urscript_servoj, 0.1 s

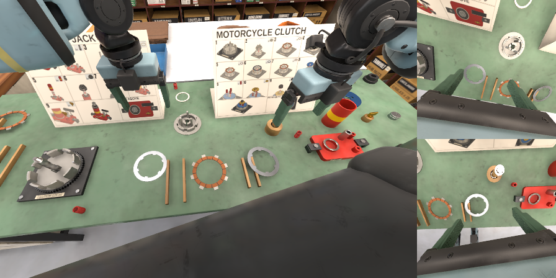R joints 141 72 -96 130 -77 96 -122, 385 -315 193, 0 0 -100, 0 -100 0, 110. L joints 137 16 -99 84 105 -88 55, 543 46 191, 0 1 -100, -20 -98 -1, 98. Torso joints 342. Base. Camera 203 -21 479, 53 -16 -83, -30 -95 0
servoj([2.4592, 1.2576, -1.6722, 2.2682, -1.3497, 1.6702, -2.1256]) # right
rq_move(0) # right
servoj([2.3901, 0.2765, -1.7232, 1.4591, 1.8336, -1.5300, 0.9596]) # left
rq_move(28) # left
set_torso([0.342])
set_base([0.000, 0.000, 0.0000])

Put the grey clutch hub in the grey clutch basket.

servoj([2.4388, 1.3394, -1.6849, 2.2866, -1.3886, 1.6698, -2.1894]) # right
servoj([2.3168, 0.1663, -1.7358, 1.3151, 1.7881, -1.4987, 0.8751]) # left
